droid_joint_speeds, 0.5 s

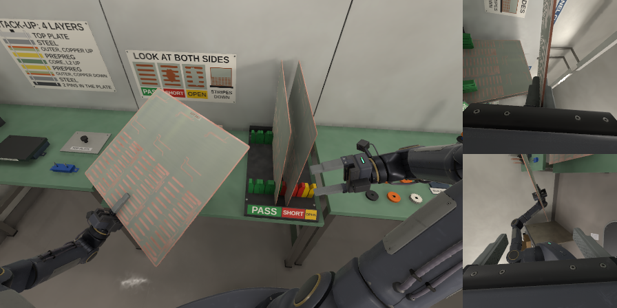R joints 57 17 6 104 38 92 -55, 339 -324 439, 23 91 -35, 0 -35 -93, 110. L joints 52 86 24 69 -114 -88 -68, 550 232 244, 47 -75 46, -25 39 89, 2. Torso joints 590. Base. Head -14 47. Camera 51 -19 924, 66 -16 -73, -24 -97 0

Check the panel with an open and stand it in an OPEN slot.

[0.12, 0.53, -0.02, -0.11, -0.08, 0.21, -0.27, 0.00, -0.23, 0.12, 0.11, -0.29, -0.18, -0.42, 0.48, 1.00, 0.000, 0.000, 0.000, 0.000, 0.00, 0.00]
